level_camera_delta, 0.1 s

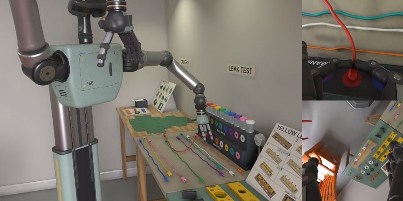R -100 42 875, 0 100 0, 66 0 75, 126, tips 0 -75 145, 23 74 147, 0 74 147, -23 74 147. L 309 584 1676, 5 99 -11, -19 12 97, 1, tips 0 12 127, 23 -87 141, 0 -7 129, -23 -87 141. Base. Camera 628, -1 20 98, 100 4 0

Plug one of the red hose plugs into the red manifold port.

R501500500 L520498500500501498499t500489493i500500500m500518487r500500500 B500500500
